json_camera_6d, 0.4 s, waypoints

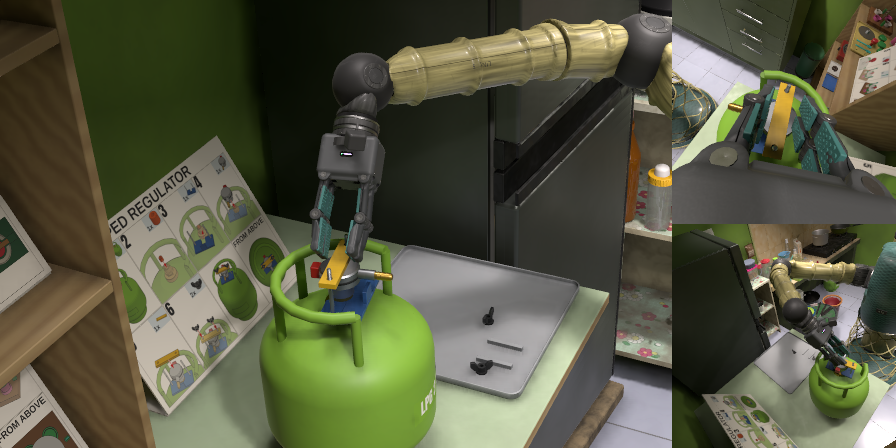R 3 26 1506, -15 96 -24, -96 -9 27, 35. Camera 1167, -7 -85 -53
{"arm": {"position": [0.003, 0.026, 1.506], "rotation": [-0.240, -0.268, -0.933, -0.959, -0.085, 0.271], "gripper": 0.035}}

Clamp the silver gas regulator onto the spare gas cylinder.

{"arm": {"position": [0.013, -0.008, 1.497], "rotation": [-0.164, -0.192, -0.968, -0.975, -0.116, 0.188], "gripper": 0.025}}
